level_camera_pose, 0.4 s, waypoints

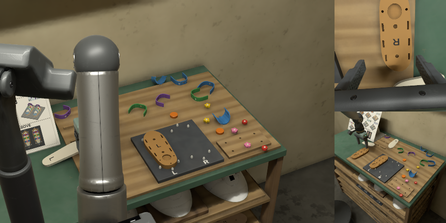R -219 1042 1186, 0 100 0, -90 0 -43, 88. Base. Camera 1141, 0 61 80, 100 1 0
R445761547500600500410500457088 B500500500

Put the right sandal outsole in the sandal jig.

R442760545500600500410500456088
